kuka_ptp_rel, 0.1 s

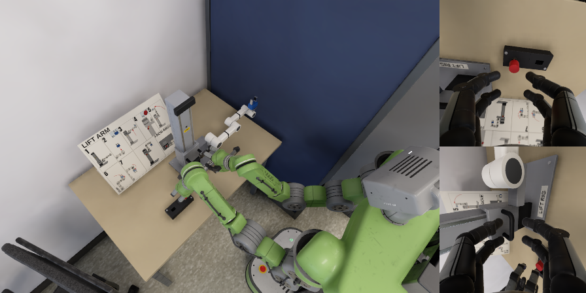R joints -42 29 27 84 14 -115 -122, 620 143 911, 76 12 -64, -63 -11 -77, 32, tips 18 -24 147, 18 24 146, -18 24 147, -18 -24 146. L joints 12 3 79 51 119 149 29, 584 303 864, 32 6 -94, -21 98 -1, 42, tips 18 29 147, 18 -29 147, -18 -29 146, -18 29 147. Torso joints 493. Base. Camera 165 486 1860, 41 -37 -83, -65 -76 2

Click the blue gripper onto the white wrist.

R: GRIP(32.1)
L: PTP_REL {A1 0.09, A2 0.07, A3 -0.09, A4 0.00, A5 0.08, A6 -0.06, A7 -0.02}
